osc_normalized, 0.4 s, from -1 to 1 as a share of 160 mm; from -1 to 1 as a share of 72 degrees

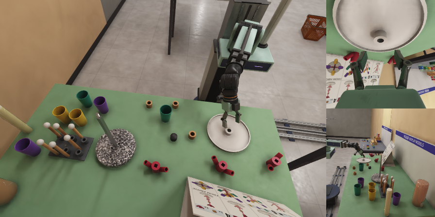R 644 -101 82, 48 28 -83, -50 87 0, 71. Base. Camera 1117 -411 815, -57 -6 -82, -14 99 2

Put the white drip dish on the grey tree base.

[0.000, 0.002, -0.013, 0.000, 0.000, 0.000, -0.47, 0.000, 0.000, 0.000]
